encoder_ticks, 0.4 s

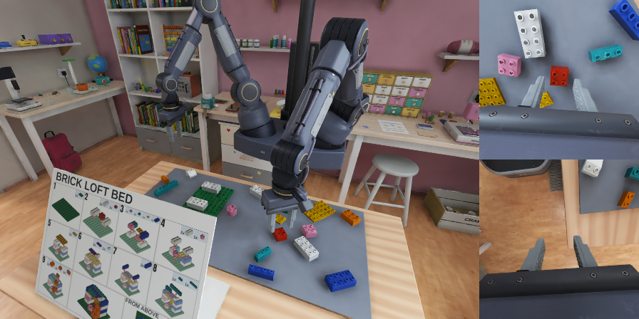R joints 49 7 3 122 -23 39 -118, 260 -441 130, 0 0 -100, 100 -1 0, 45. L joints -26 56 -20 89 -5 42 57, 511 84 56, 0 0 -100, 63 -78 0, 45. Torso joints 541. Base. Camera 994 162 557, -79 -33 -51, -39 92 0
2603,2130,2087,3433,1781,2492,707,45,1747,2687,1822,3058,1997,2526,2696,45,541,0,0,2048

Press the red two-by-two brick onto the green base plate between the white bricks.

2602,2130,2087,3433,1781,2492,707,45,1749,2696,1821,3059,1996,2515,2696,45,541,0,0,2048
